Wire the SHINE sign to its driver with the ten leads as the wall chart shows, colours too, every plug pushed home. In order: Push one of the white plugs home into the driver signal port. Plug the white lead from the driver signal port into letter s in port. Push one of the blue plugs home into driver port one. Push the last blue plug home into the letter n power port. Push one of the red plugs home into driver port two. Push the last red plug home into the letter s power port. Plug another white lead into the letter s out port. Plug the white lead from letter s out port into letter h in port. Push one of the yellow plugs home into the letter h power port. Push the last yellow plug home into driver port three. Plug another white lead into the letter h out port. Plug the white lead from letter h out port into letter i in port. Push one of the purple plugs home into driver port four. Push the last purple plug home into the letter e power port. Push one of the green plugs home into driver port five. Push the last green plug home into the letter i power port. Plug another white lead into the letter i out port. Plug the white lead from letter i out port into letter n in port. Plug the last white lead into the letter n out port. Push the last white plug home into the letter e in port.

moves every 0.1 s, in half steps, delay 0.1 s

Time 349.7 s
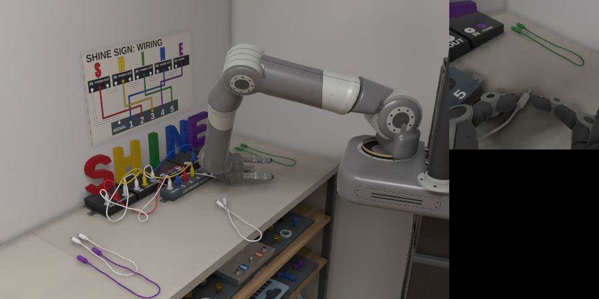C523 R511693649527556578596481481023t500476657i530624657m500521660r470624657e513571545

R501514501499502501500
R499508501
R500506500t500500501
hold
hold
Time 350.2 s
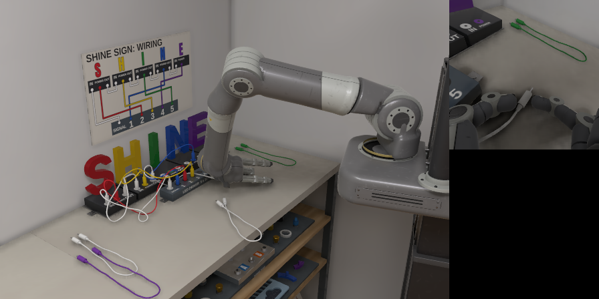C523 R511694650527557578596483480022t500477657i530624657m500521660r470624657e513572546

R500506500500500497500t500504501m500495500
hold
Rt500504501m500495500
Rt500504500m500495500
Rt500504500m500495500
Rt500504500m500495500
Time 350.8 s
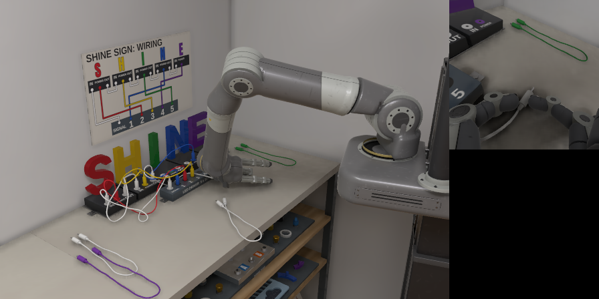C523 R510695649526557578596483480012t500480658i530624657m500515660r470624657e513572546

Rt500504500m500494500
R506504500t500503498i500499501m500494497r500499501
Rt500504498i500497502m500494497r500497503
Ri500496504m500494496r500496503
Rt500505497i500495504m500493496r500495504
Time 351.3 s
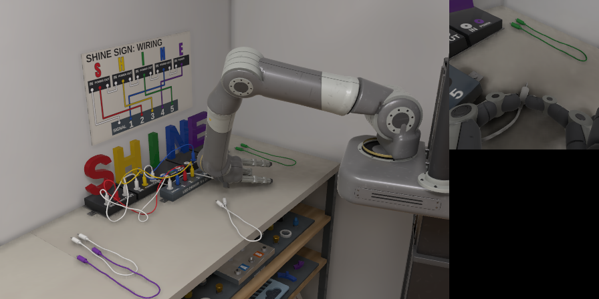C523 R511695650527557578596483480006t500482658i530622659m500511661r470623658e513572546

Ri500496503r500495504
Rt500506497i500497503m500492496
R503504500i500497502r500497503
Rt500507497i500497502m500491495r500497502
Rt500507496m500490494r500497502
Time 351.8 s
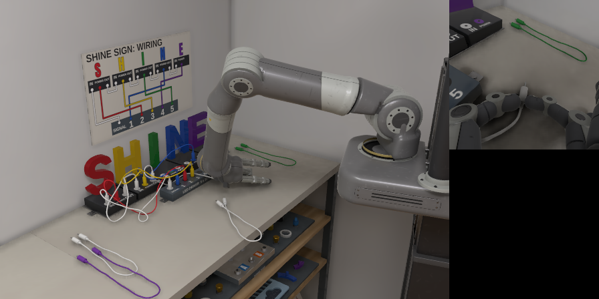C523 R511695650527557578596482480006t500482658i530617664m500511660r470617663e513573546

hold
Rt500508496i500499501m500488494r500498502
hold
Rt500509495i500498502m500487492r500497502
Rt500510495m500486492
hold
Rt500511494m500484491r500497502
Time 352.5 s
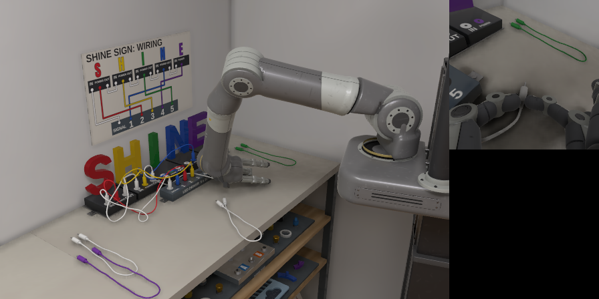C523 R511695650527556578596482480005t500483658i530613666m500511660r470614665e513572546

hold
Rt500512493m500483489
Rm500482489r500496503
hold
Rt500514493i500499501m500481488
Rt500514492m500480487r500496503
hold
Rt500515491i500502498m500478486r500495503
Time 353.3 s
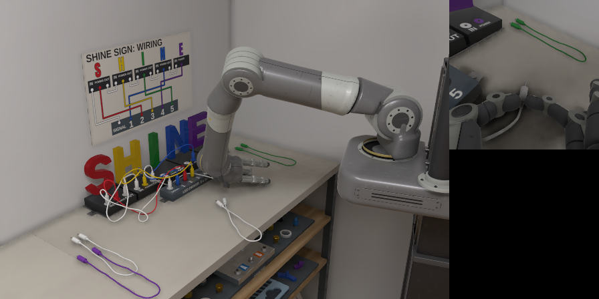C523 R511694650527556578596482479005t500483659i530613667m500511661r470613666e513572547

hold
Rt500516490i500501499m500477484
Ri500496502m500476484r500495503
hold
Rt500517489i500495503m500475482r500494504
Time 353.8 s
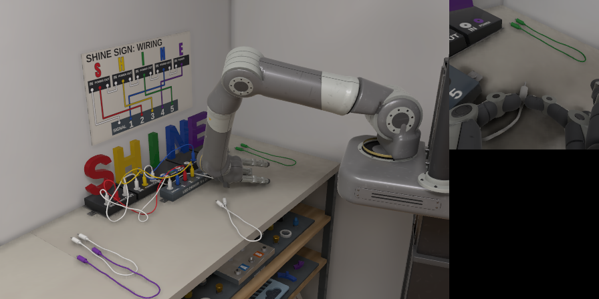C523 R511694650528556578596481480005t500483659i530610668m500511661r470611667e513572547

Rt500518489i500495503m500474482
hold
Rt500519488i500496502m500473481r500494504
Ri500497502m500472480r500493504
hold
Rt500520487i500498501m500471479
Rt500521486m500470477r500493504
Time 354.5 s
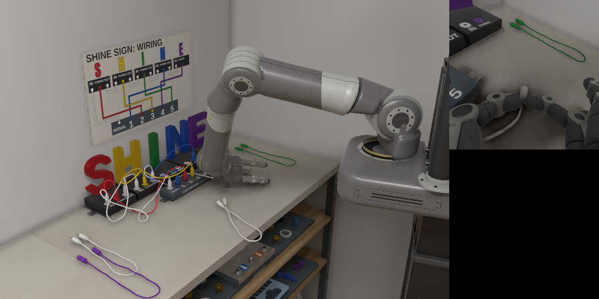C523 R511694650528556578596481479005t500483659i530603672m500511661r470609668e513572547

hold
Ri500499501m500469476r500493504
Rt500522485m500468475r500493504
hold
Rt500523484i500498501m500467474r500493504
hold
Ri500498501m500466473r500492504
Rt500524483i500498501m500465472
hold
Rt500525482i500498501m500464470r500494504
hold
Rt500526481i500498501m500463469
Ri500509495r500508494
Ri500522486r500521484
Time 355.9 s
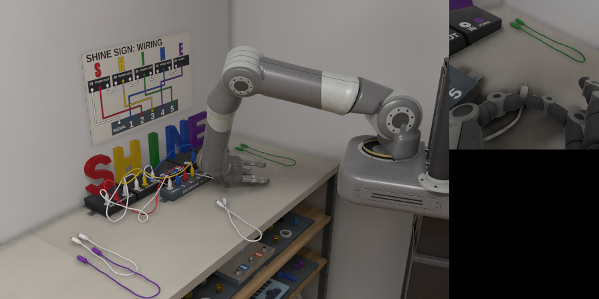C523 R511694649528556578596480479004t500484660i530598675m500511662r470608669e513572547

Ri500522485r500521484
Ri500519485m500462468r500516486
Rr500505495
Rr500500499
hold
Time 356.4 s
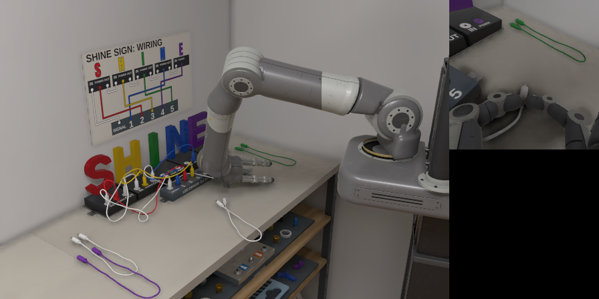C523 R511694650527556578596481479004t500484660i530624657m500511662r470628653e513572546

hold
hold
hold
R500478500
R497446500
